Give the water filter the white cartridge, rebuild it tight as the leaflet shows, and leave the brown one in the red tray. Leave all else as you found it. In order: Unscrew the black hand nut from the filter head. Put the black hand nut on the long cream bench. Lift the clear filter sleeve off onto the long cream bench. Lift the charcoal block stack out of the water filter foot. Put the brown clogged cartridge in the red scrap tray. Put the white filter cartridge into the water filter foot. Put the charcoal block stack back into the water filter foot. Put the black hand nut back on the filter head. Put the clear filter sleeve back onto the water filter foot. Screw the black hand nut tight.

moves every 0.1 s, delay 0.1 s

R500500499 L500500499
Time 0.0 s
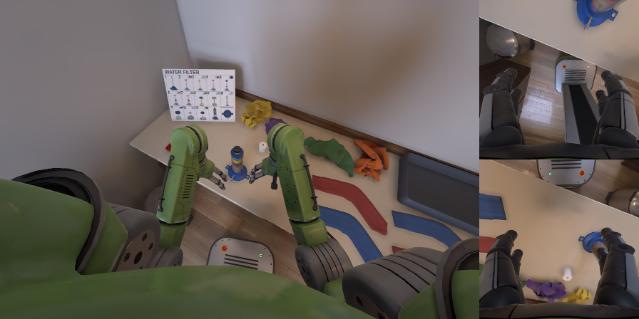C558 R532649317500600500401500517126t518426647i518574647m482574647r482426647e549614248 L468649318500600500599500483126t518574647i518426647m482426647r482574647e453613247

B498504497
B492515490
L499499499 B485529481
B479541473
B476548469
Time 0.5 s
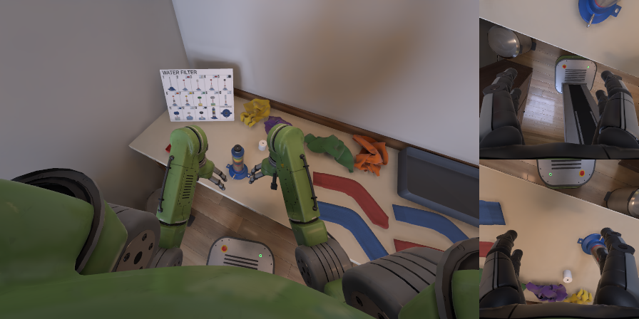C558 R530649317499600500401499517126t518426647i518574647m482574647r482426647e547613247 L467649317499600500599501483126t518574647i518426647m482426647r482574647e450613245

B475550468
B477544471
B482534477
B489521486
hold
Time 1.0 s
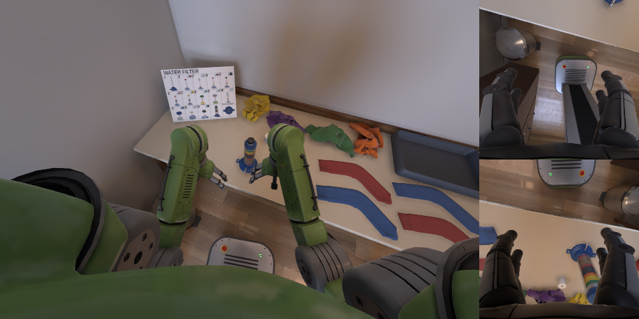C558 R533648318501600500401501517126t518426647i518574647m482574647r482426647e552614249 L470649318501600500599499483126t518574647i518426647m482426647r482574647e456613248

hold
hold
hold
hold
hold
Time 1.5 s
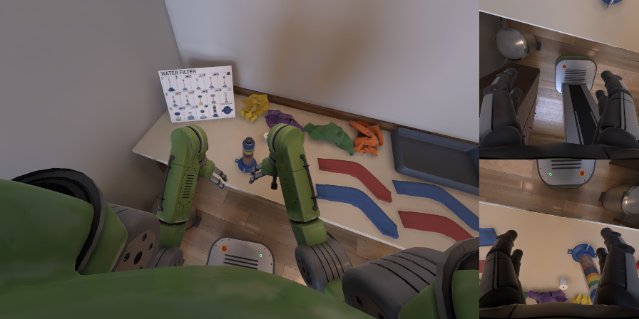C558 R531649317500600500401500517126t518426647i518574647m482574647r482426647e549614248 L468649317500600500599500483126t518574647i518426647m482426647r482574647e452613246

hold
hold
hold
R507501502500499498500t500502500i500499500m500499500r500501500 L500501505502502502500t500498500i500502500m500502500r500498500
R515503504501497495500t500507500i500493500m500493500r500507500 L496503513504505504500t500493500i500507500m500507500r500493500
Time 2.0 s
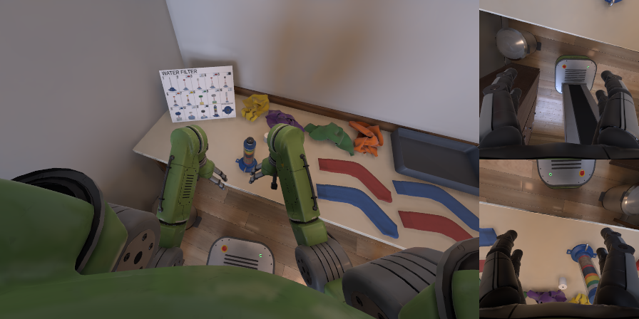C558 R533649318501600500401501516126t518427647i518574647m482574647r482426647e549613248 L468650318499600501598501482126t518574647i518426647m482426647r482574647e453613247

R527506508502493490500t500512500i500488500m500488500r500512500 L492506525507509507500t500488500i500512500m500512500r500488500
R539508512503490485500t500511500i500489500m500489500r500511500 L488508537510512510500t500489500i500511500m500511500r500489500
R551511517504487481500t500509499i500490499m500490499r500510499 L485511549513516513500t500491500i500511500m500511500r500489500
R560514519504486478500t500506500i500489500m500489500r500511500e501508500 L482513558515519515500t500494500i500511500m500511500r500489500e505518520
R564515520504485477500t500505500i500489500m500489500r500511500e502502498 L481514562517521516500t500495500i500511500m500511500r500489500e504517516
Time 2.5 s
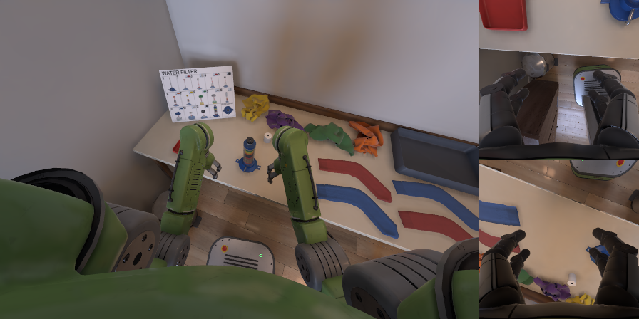C558 R556654325527596507404528498099t518442646i518557647m482557647r482443647e550616248 L461655340483596521589524461100t518559647i518443647m482443647r482557647e456621257

R564514520505484476500t500505500i500490500m500490500r500510500 L481514562518522516500t500495500i500511500m500511500r500489500
R564514519506484476500t500506500i500496500m500496500r500504500 L481514561519522517500t500494500i500511500m500511500r500489500
R564514519506484476500t500508500i500496500m500496500r500504500 L480513561519521517500t500492500i500511500m500511500r500489500
R565515520506484475500t500501500i500493500m500493500r500507500 L480511562519522519500t500492500i500512500m500512500r500488500
R563514520506484475500t500513500i500473497m500473497r500527497 L482506561520524522500t500491500i500512500m500512500r500488500
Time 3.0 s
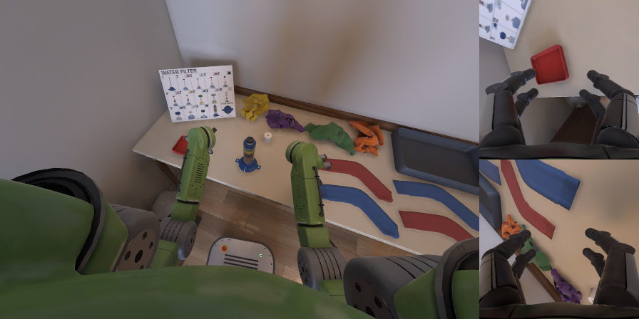C558 R591661337559576526427565477081t518450647i518547647m482547647r482453647e552624244 L450661375470577556556562445073t518549647i518459647m482459647r482541647e457629265

R561512521506483475500t500501500i500499500m500499500r500501500 L487493556521526528500t500491500i500512500m500512500r500488500
R556508523506481474500t500502500i500506500m500506500r500494500 L492479548521526534500t500491500i500505500m500505500r500495500
R541497526507479473500 L499466538521524539500t500490500i500505500m500505500r500495500
R523484530508476472500 L505459528520523541500t500488500i500504500m500504500r500496500
R501470535508473471500 L512458520518523542500t500496499i500508498m500508498r500492498
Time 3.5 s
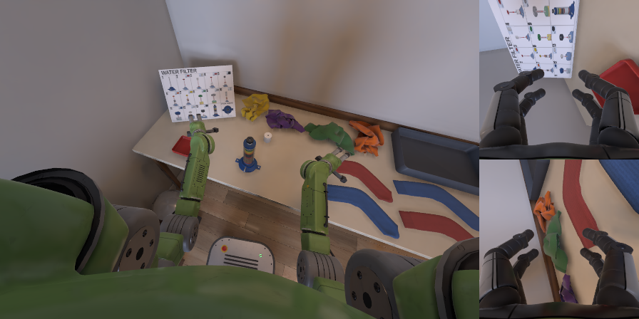C558 R616660352572541556474591467077t518453647i518546647m482546647r482454647e553632241 L447648400470532590484591462048t518534647i518470647m482470647r482530647e456634267

R484461537508471471500e499513495 L519461516517523542500t500484496i500526492m500526492r500474492e498496497
R470455537509470470500 L528469512515524543500t500497500i500501500m500501500r500500499e498488498
R462456533509470470500 L536477508512526543500t500488498i500511497m500511497r500489497e498487501
R453460526509470471500 L544485504509527543500t500504502i500487504m500487504r500513504
R447464520509470471500e500507498 L550490501507527543500e499492506
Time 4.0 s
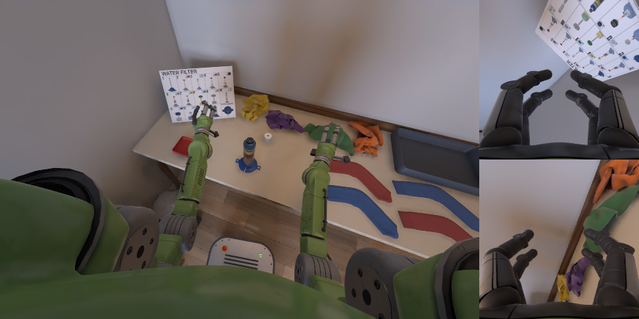C558 R600639371543498590539591483078t518453647i518547647m482547647r482453647e553638240 L464633407504497600416554505023t518522645i518483644m482483644r482518644e456630267

R443473512508470470500e500507498 L551492500505526543500e500495509
R441486505508469470500 L550494499503526543500
R437491496512466467500 L547494499502527543500i500498500m500498500
R444505487512470470500 L546494498501527544500
R453524483507473475500 L542493497500526543500
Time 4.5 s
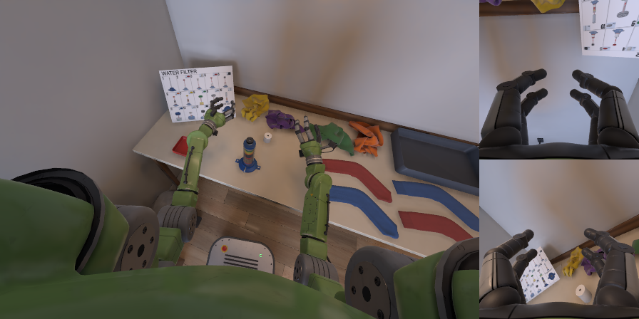C558 R569633373486477596577558525078t518453647i518547647m482547647r482453647e553640240 L491630407548511587415481549039t518528647i518472647m482472647r482527647e456624275

R459531480506475477500 L540493496499526543500
R462534479505476479500 L535493492498526541500e507471530
R462535479505477479500 L530493488497527539500e509468530
R463534479505477479500 L523494482496527537500
R463534479504478479500 L518495477495527535500
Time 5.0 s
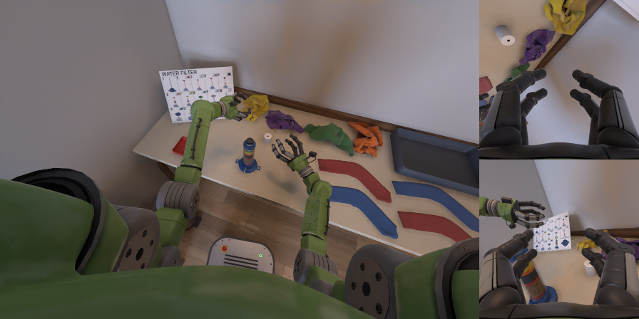C558 R547652362441484579576523561078t518453647i518547647m482547647r482453647e555642244 L509630401559554559477441577040t518528647i518472647m482472647r482528647e460611289

R464532480504479480500 L512496473494528533500
R467529481503480482500 L509497469492528531500
R476521486502485487500 L506497466491528529500
R484513491502490491500 L504498464490527528500
R492506495 L503499463490527528500
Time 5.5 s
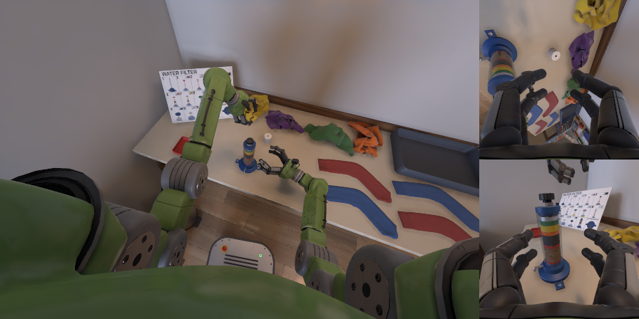C558 R532665354419499558558501581078t518453647i518547647m482547647r482453647e557642248 L513630384540588525547457577040t518528647i518472647m482472647r482528647e467597298

R497501498e501501503 L503499462490527528500e523477511
Re500502501 L503499465490526526500e524481508
L503501470492522523500e522488506
L503507478494515516500e517497502
L502514486496509510500
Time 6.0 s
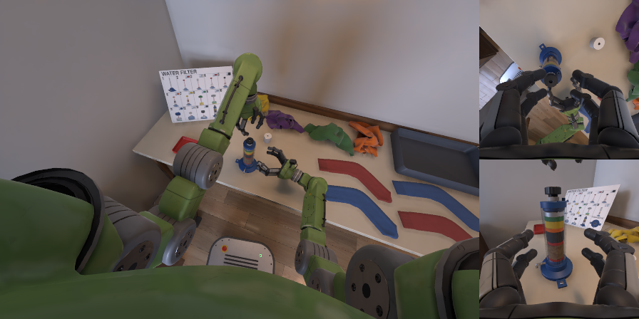C558 R531665353418500557557500582078t518453647i518547647m482547647r482453647e556642249 L513630368504600502585496553040t518528647i518472647m482472647r482528647e477590300

L500517493
L500514497499502501500
L499508498
L500502498500500500500
hold
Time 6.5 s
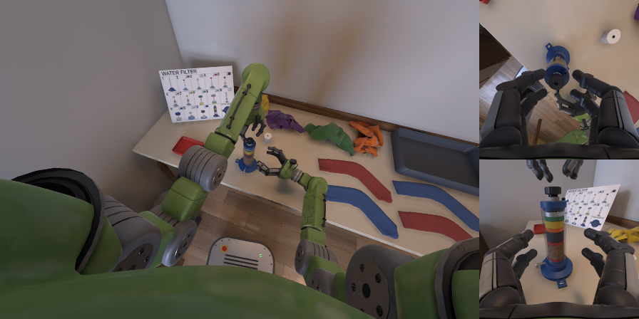C558 R532665353418500557557500582078t518453647i518547647m482547647r482453647e556642249 L513636366500600500587500549040t518528647i518472647m482472647r482528647e479592299

hold
hold
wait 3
R499499498 L498499499
hold
L499499498
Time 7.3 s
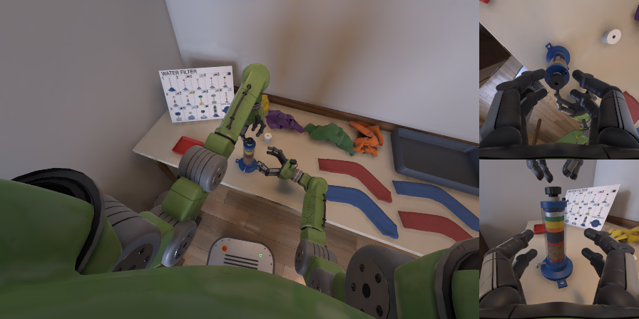C558 R531665353418500557557500582078t518453647i518547647m482547647r482453647e556642248 L513636366500600500587500549040t518528647i518472647m482472647r482528647e478592299

hold
hold
R499499499 L499500498500502500500t500497500i500503500m500503500r500497500
L500502496500506500500t500496499i500506499m500506499r500494499
L500505493500510500500t500484495i500523493m500523493r500477493
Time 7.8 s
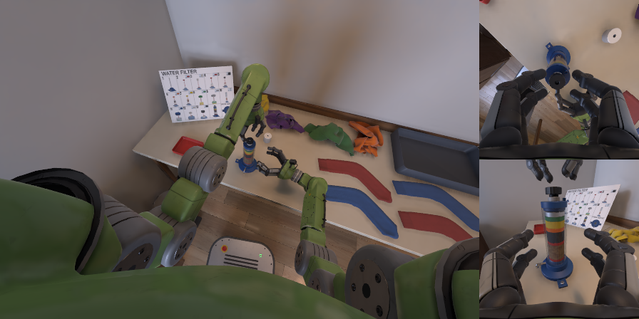C558 R531665353418500557557500582078t518453647i518547647m482547647r482453647e556642248 L513636365500600500589501546035t518526647i518474647m482474647r482526647e478593299

L501507492500512500500t500497500i500503500m500503500r500497500
L500510493500510499500t500488497i500516495m500516495r500484495
L500512495500507499500t500506502i500491503m500491503r500509503
L499512497500504500500
L500511498t500507502i500488504
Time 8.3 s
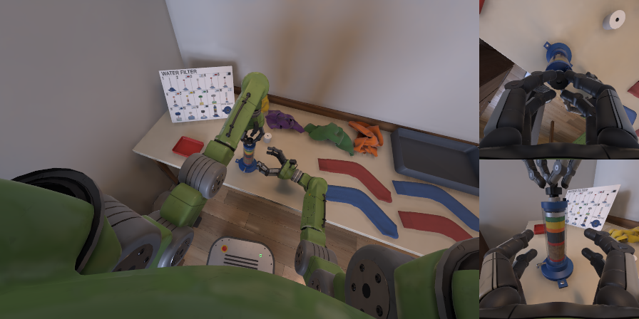C558 R531665353418500557557500582078t518453647i518547647m482547647r482453647e556642249 L513641363500600501595500532016t518520645i518488642m482482645r482517645e478598297

L499511498i500487505
Li500484507
Li500482507
Li500480508
Li500478509
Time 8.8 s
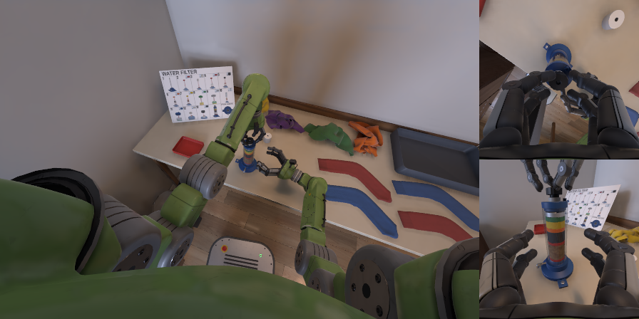C558 R531665354418500557557500582078t518453647i518547647m482547647r482453647e556642249 L514641364500600502595500531020t518522646i518486641m482478646r482522646e478598298

Li500477509
Li500475509
Li500473509
Lt500499500i500481508m500501500r500499500
L497512498498499500500t500494500i500495505m500507500r500496500
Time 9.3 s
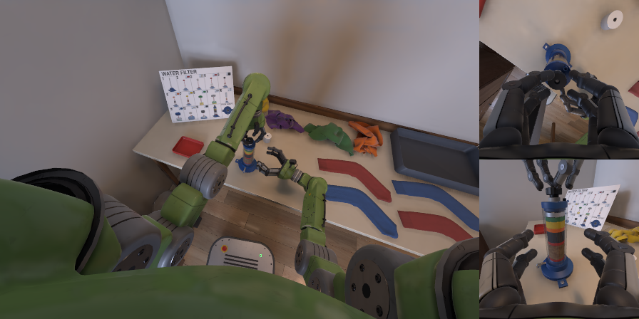C558 R531665354418500557557500582078t518453647i518547647m482547647r482453647e556642249 L514640364500600502595500531021t518522646i518485643m482478646r482522646e478598298

L498513497498498500500t500491500i500498503m500509500
L499513497498498499500t500496500i500498503m500504500r500496500
L500512498498498499500t500496500i500498504m500505500r500496500
L501511498498497499500t500501500i500496505r500496500
L501511498498496499500i500496505r500496500
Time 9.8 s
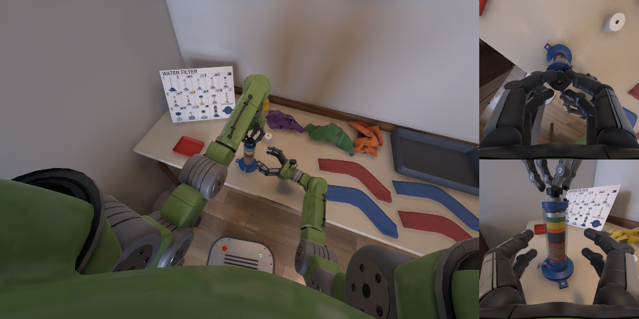C558 R532665354418500557557500582078t518453647i518547647m482547647r482453647e557642249 L514641364499600502594500535010t518515646i518490641m482486646r482516646e479598298

L502511498498491499500r500497500
L502511498498484499500
L501511497498469499500i500495505
L501511497498453499500i500495505r500501500
L501510497498445499500t500499500i500491506m500502500r500499500
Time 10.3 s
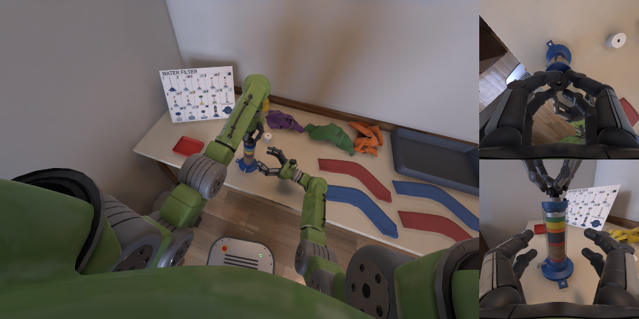C558 R531665354418500557557500582078t518453647i518547647m482547647r482453647e557642249 L514641364499600502570499572005t518516646i518495640m482486647r482514646e478596297

L501509497498443499500t500492498i500497504m500512496r500489496
L501508497498442499500t500486494i500503500m500521490r500480491e499498500
L500507497499442499500t500483492i500505499m500524487r500477488e500503500
L499506496499442499500t500484493i500503501m500517491r500484492e500504500
L499505496499442499500t499484493i500503501m500517491r500484492e500502500
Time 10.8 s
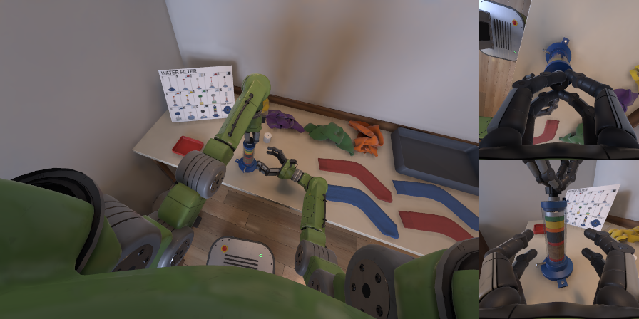C558 R531664353418500557557500582078t518453647i518547647m482547647r482453647e556642248 L514641363500600501474499596000t519514646i518503637m482494644r482505643e477593295

L499505495499442500500t499483493m500518491e500502501
L500506495499442500500e500501501
L500506495499442499500t499484493i500501501m500516492e500502501
L500506495499442499500t499485494i500499502m500515493r500486494e499504500
L501506494499442499500t499486495i500498503m500513494r500488495e500503500
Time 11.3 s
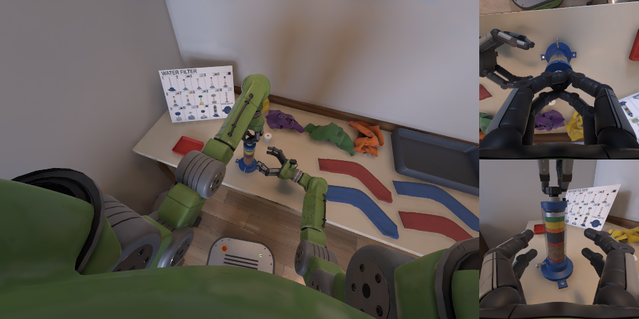C558 R531665353418500557557500582078t518453647i518547647m482547647r482453647e556642248 L514641363500600501403499526000t519514646i518504637m482495644r482506643e478593295

L502506494499442499500t499488495i500497503m500512494r500489495e500503500
L502506494499443499500t499489496i500495504m500510495r500491496e500504500
L503506494499443499500t500491496i500493505m500507496r500493497e500503500
L504506495499442500500t500493497i500492505m500506497r500495498e501503500
L504506495500442500500i500491506m500505498r500496499e501503500
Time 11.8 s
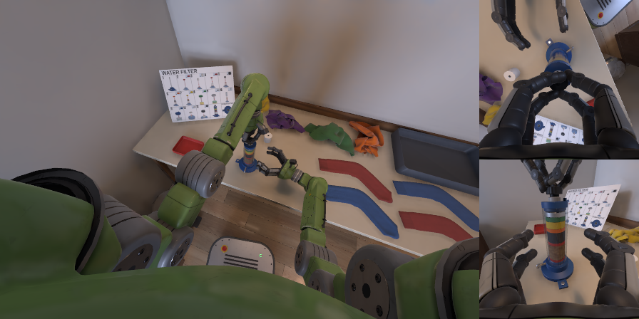C558 R532665353418500557557500582078t518453647i518547647m482547647r482453647e557642248 L513641363500600500429500429000t519514646i518503637m482493644r482505644e478593296

L505506496500442500500e501503499
L505506496500442499500t499492497i500493506m500507497r500495498e501504500
L505506497500442499500t499493497e501503500
L505506498500442500500t499492497m500508497e501503500
L505506498499442500500t500493498e502504501
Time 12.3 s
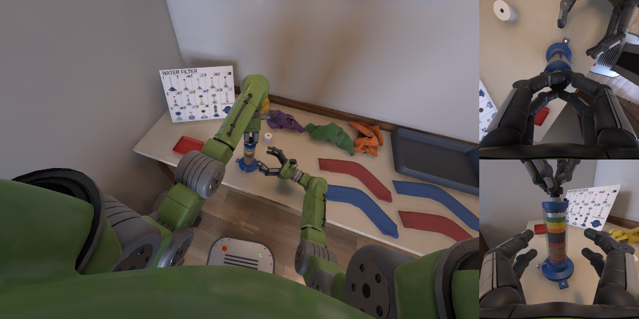C558 R532664354418500557557500582078t518453647i518547647m482547647r482453647e557642249 L513641363500600501526501403000t519514646i518502637m482493644r482505644e478593296

L504506499499442500500e501503501
L504506500500442500500i500492506m500507498r500497499e501501500
L503506500500442501500t499495498i500490507m500505499r500499500e501502500
L502506500500443500500t499497498i500489507m500503499r500501500e501502500
L501507500499444500500t499498499i500488507m500502499r500502501e500499500
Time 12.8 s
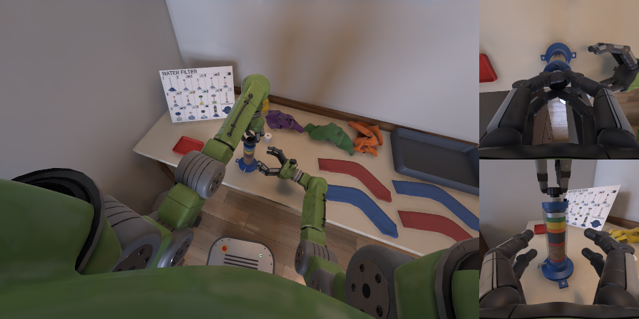C558 R531665354418500557557500582078t518453647i518547647m482547647r482453647e557642250 L514641363500600501596500473000t519513646i518501638m482492645r482505644e478593297

Re500498501 L500507500499460500500i500487508m500501500r500503502e500496500
L500507500499483501500m500503499r500502501e501499501
Lt500497499i500489507m500504499r500499500
Lr500499500
Lm500504499
L498506500t500499500i500486508m500501500r500502501
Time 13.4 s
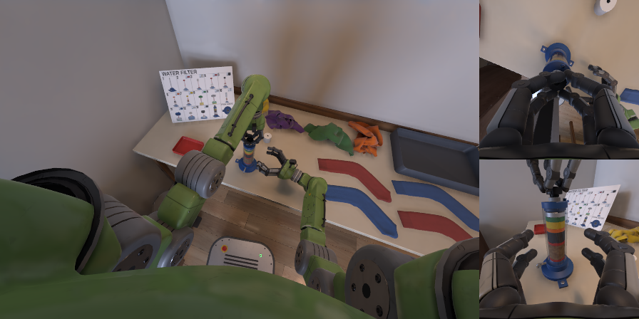C558 R531665354418500557557500582078t518453647i518547647m482547647r482453647e556642249 L514642363500600501600500508000t519513646i518501638m482491646r482507645e477592296

L498505500499501500500t500504500i500482508m500494500r500509501
L498505500499505501500t500508501i500477509m500488501r500514502
L498505499499510501500t500509500i500476509m500487501r500514501
L497506499499526501500i500473509m500488501
Re500500501 L496507499499543501500i500471509m500492500e501513502
Re500499500 L496507499499554501500i500469509m500497500e501516503
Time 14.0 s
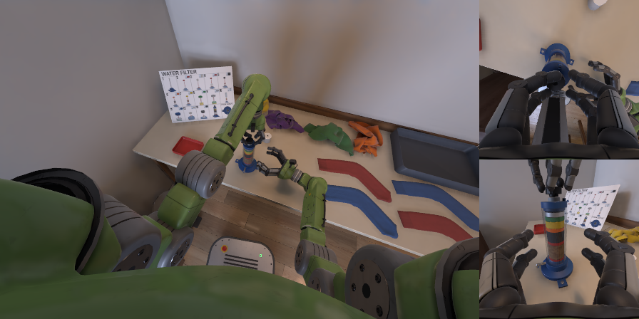C558 R531665353418500557557500582078t518453647i518547647m482547647r482453647e556642249 L514641363500600501598500480013t519522646i518493640m482477647r482522647e477594296

Re500498500 L497508499498557501500i500468509m500501500e501516503
L498509499498557501500i500468508e501514504
Re500502499 L498509500498557501500i500470508e501514503
L499502501499557500500i500500501
L499498499500556499500i500515498
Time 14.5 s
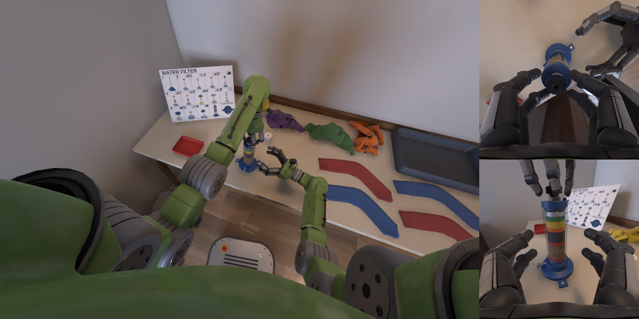C558 R531664353418500557557500582078t518453647i518547647m482547647r482453647e556641248 L514642363500600500533500405048t519523646i518458649m482477647r482523647e478599297

L499498497500556500500i500518497e500501501
L499499497500557500500i500512498
L500499499500557500500e501499503
Re500502501 L499501500500556500500e500499502
L499499500500557500500
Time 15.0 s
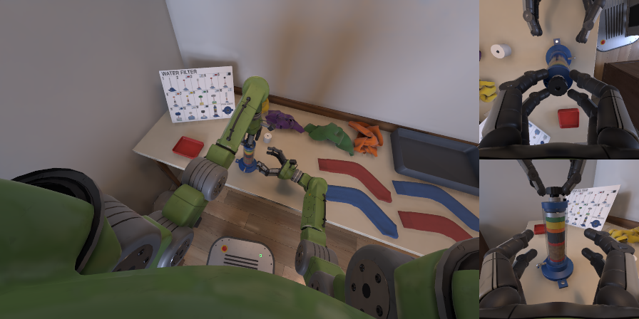C558 R531665353418500557557500582078t518453647i518547647m482547647r482453647e556642249 L514643363500600500435500424030t519523646i518477647m482477647r482523647e478601297

L499500499500557500500e500501502
L500499499500557500500e500498502
L499500498500556500500e500499502
L499500498500556500500e500501502
L499499499500557500500e500500502
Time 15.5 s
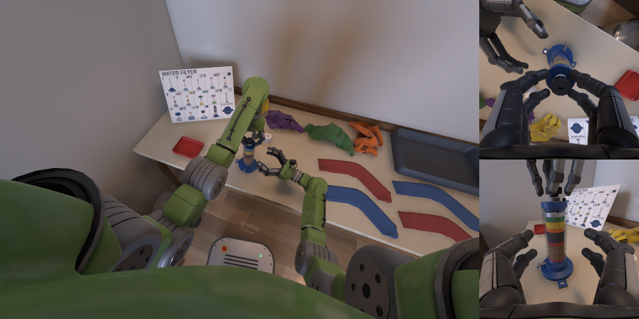C558 R531665353418500557557500582078t518453647i518547647m482547647r482453647e556642249 L514643362500600500401500517029t519523646i518477647m482477647r482523647e478602297

L500499500500557500500e501499502
L499499499500557500500e500499502
L499499499500557500500e500500501
L499499499500556500500e500500501
L500500499500557500500e500500502
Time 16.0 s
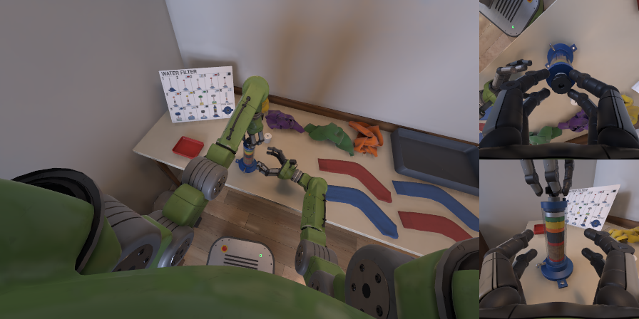C558 R531665353418500557557500582078t518453647i518547647m482547647r482453647e556642248 L514643363500600500465500594029t519523646i518477647m482477647r482523647e478601297

L500500499500557499500e500501500
L499499499500557499500e500501500
L499499499501556500500e500500500
L499499499501556500500
L499500499500555500500
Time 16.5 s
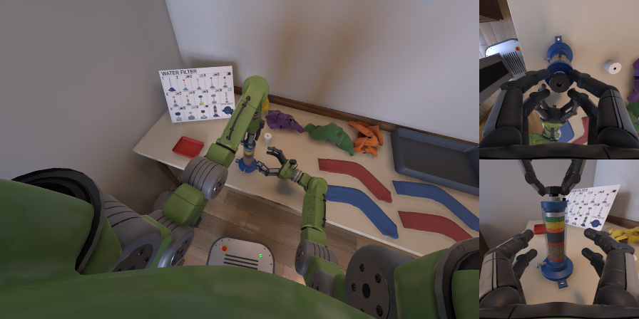C558 R531665353418500557557500582078t518453647i518547647m482547647r482453647e556641248 L514643363500600500563500578029t519523646i518477647m482477647r482523647e478602297

L500499499500538500500
L500499499500516500500
hold
hold
Lt500499500i500503500m500502500r500498500
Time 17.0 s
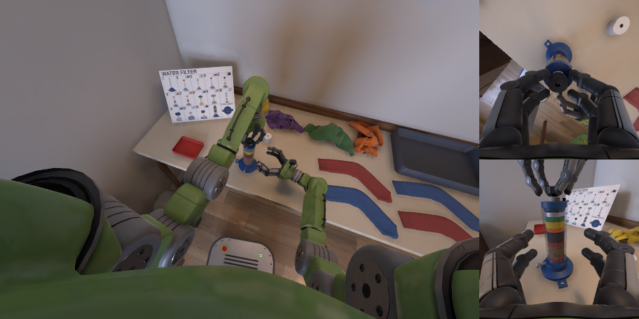C558 R531665353418500557557500582078t518453647i518547647m482547647r482453647e556642248 L514643363500600500590500543029t519523646i518477647m482477647r482523647e479604298

L499500499500498500500t500496500i500506500m500505500r500495500
L499500499500497500500
L499499499500495499500t500496500i500506500m500505500r500495500
L499499499500489499500t500496500i500501499m500505500r500495500
L499499499500480500500t500496500m500505500r500495500
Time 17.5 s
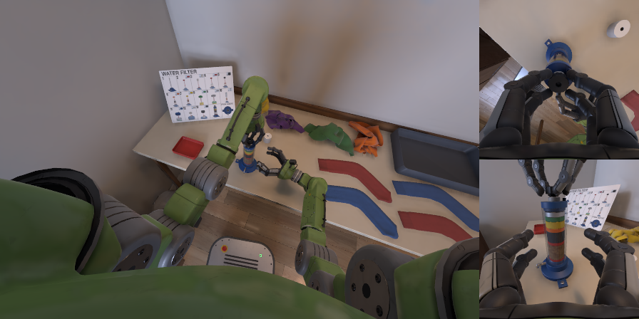C558 R531665353418500557557500582078t518453647i518547647m482547647r482453647e556642248 L514643363500600500586500551020t519518646i518482647m482483647r482517647e478603298

L500500499500464501500t500496500
L500499498500450500500t500498499i500507498m500504498r500496498
L500499498501443500500t500495497i500513496m500508496r500492496
L499499498500441500500t500491496i500516495m500511495r500489495
L500499498500441500500i500512496m500508496r500491496
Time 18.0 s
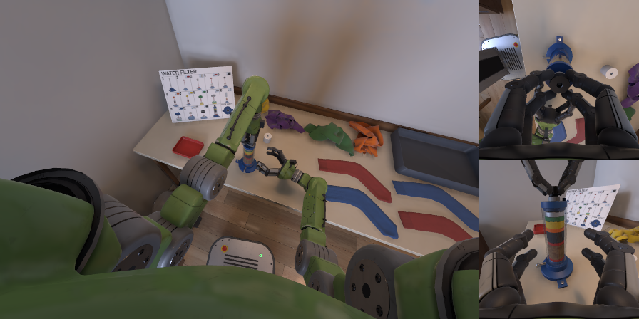C558 R531665353418500557557500582078t518453647i518547647m482547647r482453647e556642248 L514643362500600500516500599014t519517646i518486646m482491644r482511645e478598296

L500499498500442500500t499490497m500505499
L500498498500442500500i500510497m500503500
L499498498500441500500m500502500e500494500
L499499497500441500500t500491496e500499501
L499499497500441500500e501501501
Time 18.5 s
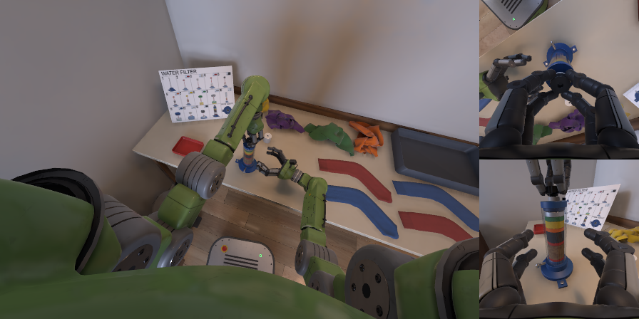C558 R531665353418500557557500582078t518453647i518547647m482547647r482453647e556641248 L514643363500600500421500561013t519517646i518487646m482492644r482511645e477593295

L499499496500441500500e501500501
L499499496500441500500e501500501
L500499495500442500500e501500501
L500499495500442500500e501501502
L501499495500441500500t499491497m500504498e501501502
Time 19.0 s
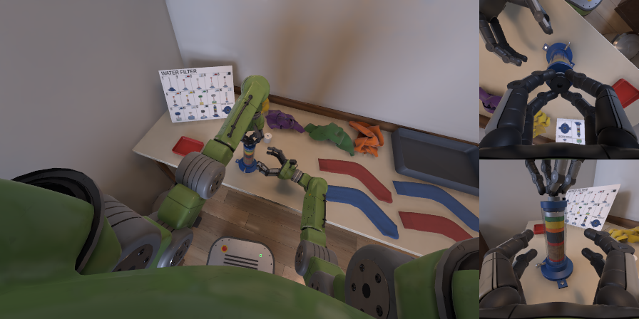C558 R531665352418500557557500582078t518453647i518547647m482547647r482453647e556641247 L513643363500600501408500460012t519515645i518487646m482491644r482511645e477593295

L501499495500441500500e501500501
L502499495500442499500e501500501
L503499496500442499500t500493497i500512495m500506497e501499502
L503499496500442500500e501499502
L503499497500441500500e502500502
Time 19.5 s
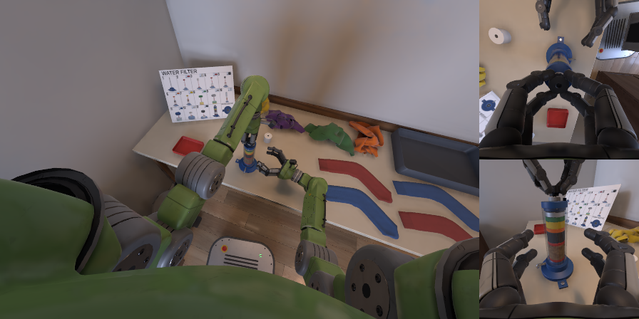C558 R531665353418500557557500582078t518453647i518547647m482547647r482453647e557641248 L513643363500600500492500400012t519514645i518485646m482490644r482509644e478594295

L503499497500441500500e501500502
L503499497500441499500e501500502
L503499498500442499500e501500502
L503498498500442500500e501499502
L503498498500442500500m500507498r500495498e501499502
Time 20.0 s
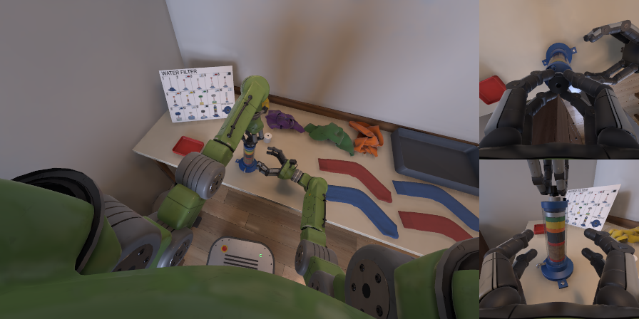C558 R531665353418500557557500582078t518453647i518547647m482547647r482453647e557641248 L513643363500600500584500445012t519514645i518485646m482490644r482509644e478593295

L502499498500446500500
L502499498500465499500
R500499499
hold
hold
